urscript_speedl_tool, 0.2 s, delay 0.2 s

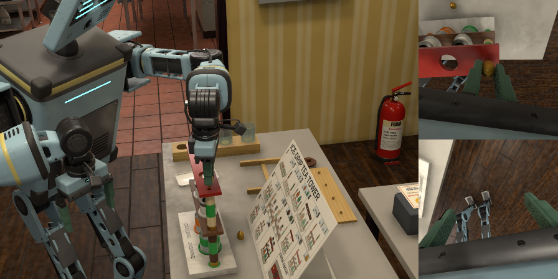R -322 739 1011, 0 100 0, -68 0 -73, 110. L -42 741 1149, 0 100 0, -12 0 -99, 21. Base. Camera 1055, -3 48 88, 100 6 0

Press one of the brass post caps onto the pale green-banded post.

speedl(in_tool([0.000, 0.000, 0.000, 0.00, 0.00, 0.00]), a=5) # right
rq_move(0) # right
speedl(in_tool([0.000, 0.000, 0.047, 0.00, 0.00, 0.00]), a=5) # left
rq_move(230) # left
set_base([0.000, 0.000, 0.00])
